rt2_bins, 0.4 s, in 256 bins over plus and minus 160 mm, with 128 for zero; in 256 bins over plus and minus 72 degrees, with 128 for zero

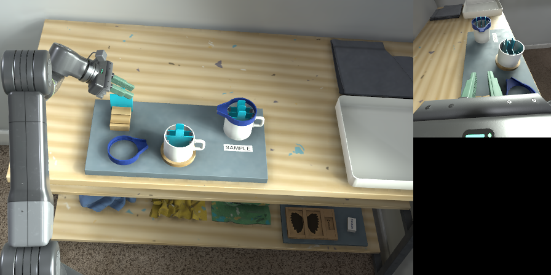R 682 144 176, 40 -74 -54, -88 -48 0, 22. Base. Camera -317 -524 1512, 57 23 -79, 47 -88 9

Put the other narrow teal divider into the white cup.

0 133 183 125 128 128 128 205 128 128 128
